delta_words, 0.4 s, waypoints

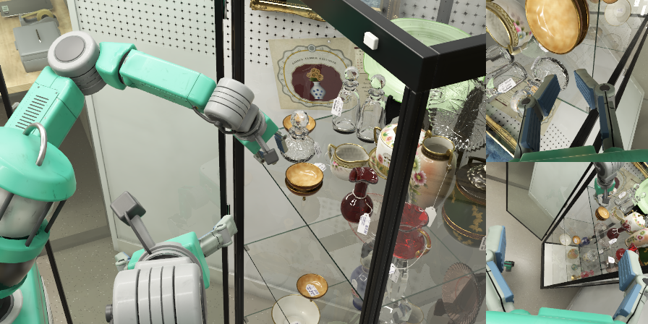R -81 535 520, -5 51 86, 94 -26 21, 116. L 71 768 1008, 44 81 39, -68 58 -44, 21. Base. Camera 1233, 0 62 79, 100 0 0

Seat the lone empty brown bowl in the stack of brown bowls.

R left 1 away 2 tipaway 0 L left 9 up 1 away 109 tipaway 3 cw 2 tipright 3 B500500500
